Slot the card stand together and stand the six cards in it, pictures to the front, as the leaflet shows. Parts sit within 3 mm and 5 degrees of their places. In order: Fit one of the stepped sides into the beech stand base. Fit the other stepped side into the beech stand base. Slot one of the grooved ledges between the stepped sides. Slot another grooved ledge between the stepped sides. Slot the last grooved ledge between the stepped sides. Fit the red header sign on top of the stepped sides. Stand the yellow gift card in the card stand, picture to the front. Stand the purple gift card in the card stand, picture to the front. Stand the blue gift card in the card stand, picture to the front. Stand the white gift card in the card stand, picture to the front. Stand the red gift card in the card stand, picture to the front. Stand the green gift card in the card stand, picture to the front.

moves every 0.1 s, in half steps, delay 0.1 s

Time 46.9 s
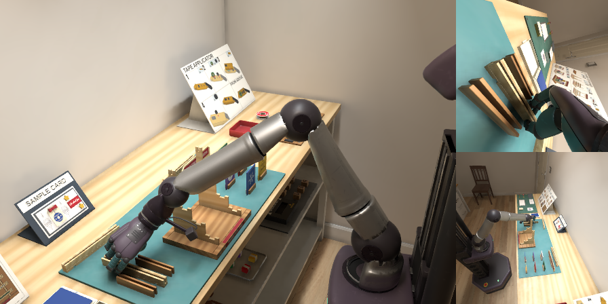C528 R424691462449582526454500411013t515533624i523560626m506561626r490540566l478539559e537603481

Ri499495498r500500497
Rt501514496r500500497l501501497
Rt501513496m500494498r500500497
R501500499i500494498r500500497l500500498
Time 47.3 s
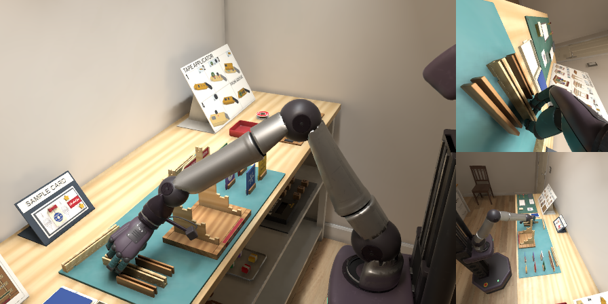C528 R424691463450582526454500411011t515534624i523560625m506560625r490540562l479540556e537603481

Rr500500497l500500498
hold
Rr500501497l500501498
hold
hold
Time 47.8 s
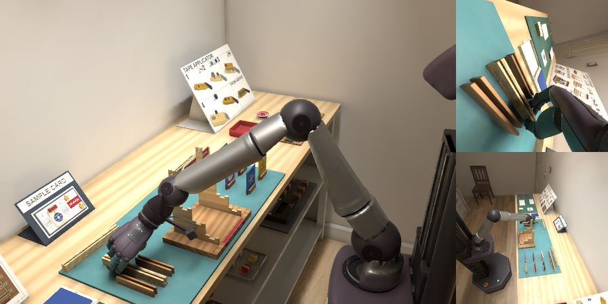C528 R424691463450582526454500411011t515534624i523560625m506561625r490541558l479541553e537603481

Rr499501499l500501498
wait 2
R503478500r500501499
R504456498
R517432496500506500500
R535422494501514499500t501509498i499496499m500496498r500501499
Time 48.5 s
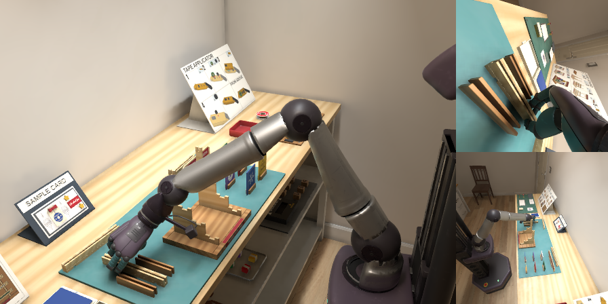C528 R424689462450582526454500411011t515534624i524560625m506561625r490542556l478542551e538603480

R566426487500526494500
R594434484500538492500
R614440480498546490500
R622444482498550490500t501510497i499495498m499495498
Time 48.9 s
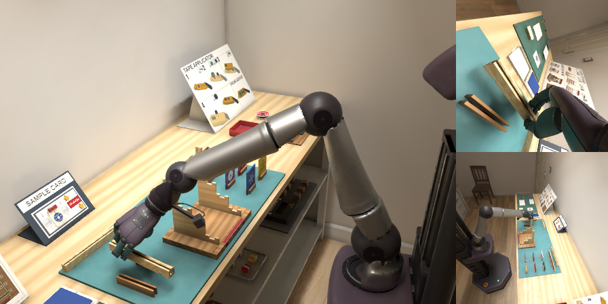C528 R432678461455583532445502417012t515534624i523561625m507561625r490543556l478542551e548595471

R625450485497552492500t501512496i499494498m499494498
R626456491498552493500t501513496i499493498
R623466497500552497500m500494498
R618476505503552500500
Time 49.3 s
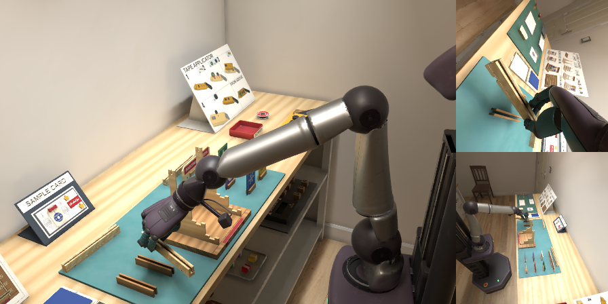C528 R452670458469586541424504435011t515534624i523561625m506561625r490543556l478542551e568588458

R608486518503552506500
R596494532505552510500
R580500546506550514500
R565506560506550517500
